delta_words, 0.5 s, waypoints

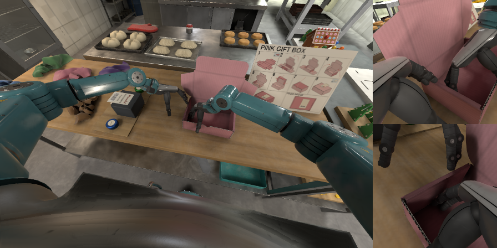R 36 504 343, -33 87 -35, -24 29 93, 96, tips 15 -12 123, 25 97 126, 3 103 126. L -39 452 400, 38 85 -37, -70 0 -72, 96, tips 15 12 123, 22 -97 127, 4 -106 125. Base. Camera 543, 0 83 55, 100 0 0

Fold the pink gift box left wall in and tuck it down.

R down 9 near 3 tipnear 2t501500500i496509498m499514498 L left 7 up 14 away 12 tipaway 8 cw 18 tipleft 9t500500500i499491498m500500500 B500500500
